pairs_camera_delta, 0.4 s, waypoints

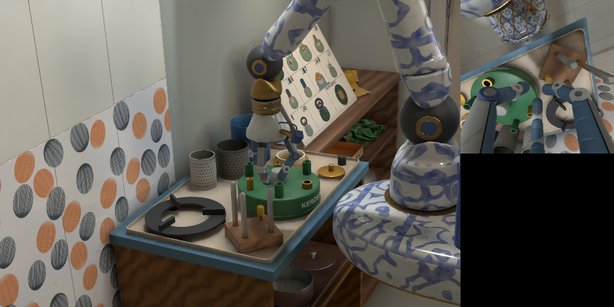R 85 49 1635, 7 92 39, -99 12 -11, 23, tips 0 -23 145, 15 9 144, -15 9 144. Base. Camera 1610, -6 -92 -39

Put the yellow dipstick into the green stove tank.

position x=-28 y=+40 z=+2 rotation rx=-0.1 ry=+1.3 rz=+1.5 grip=+14 thumb thumb_x=+0 thumb_y=-4 thumb_z=+2 index index_x=+8 index_y=+4 index_z=+3 middle middle_x=-8 middle_y=+4 middle_z=+3 | base forward=+0 left=-1 turn_left=+0.0
